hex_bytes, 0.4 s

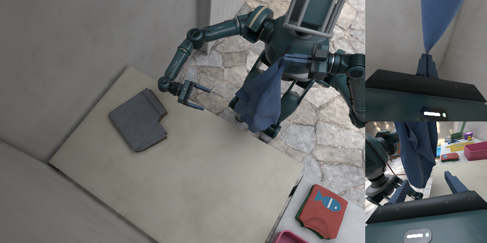R 59 1250 630, 93 15 -33, -33 -1 -94, 90. L 319 829 565, -95 15 26, -27 -1 -96, 3. Base. Camera 1498, -4 92 38, 100 4 0

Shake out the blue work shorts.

8008008008008008002F8800800800800800800F9A800800800
